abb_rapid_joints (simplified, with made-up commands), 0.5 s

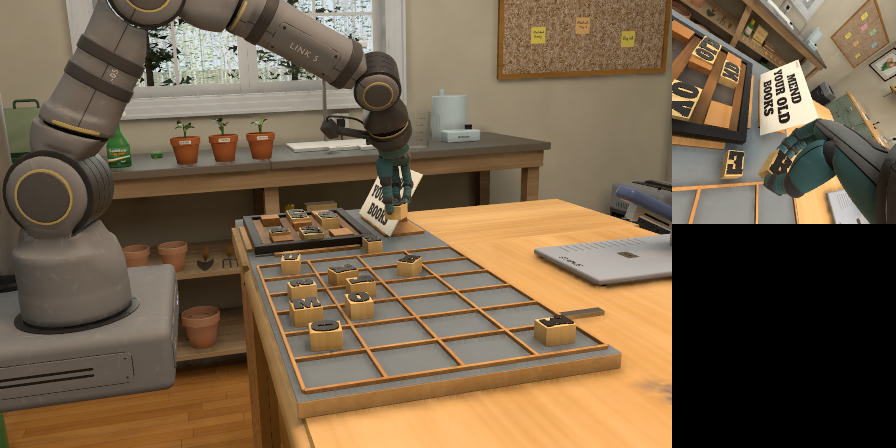R joints 10 21 16 98 31 41 -69, 522 110 96, -2 -3 -100, 61 79 -4, 29, tips 12 19 104, 18 61 105, 3 61 105. Torso joints 533. Base. Camera 224 -803 297, 21 95 -23, 97 -23 -4
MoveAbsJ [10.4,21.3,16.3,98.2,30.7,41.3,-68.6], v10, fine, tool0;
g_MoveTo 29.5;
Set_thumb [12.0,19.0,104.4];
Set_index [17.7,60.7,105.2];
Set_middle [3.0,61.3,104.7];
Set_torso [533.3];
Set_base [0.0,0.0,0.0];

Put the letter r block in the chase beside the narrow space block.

MoveAbsJ [6.4,31.0,22.9,84.7,23.4,67.4,-98.0], v150, fine, tool0;
g_MoveTo 14.5;
Set_thumb [12.8,31.3,102.0];
Set_index [17.5,52.7,102.9];
Set_middle [3.1,57.2,103.7];
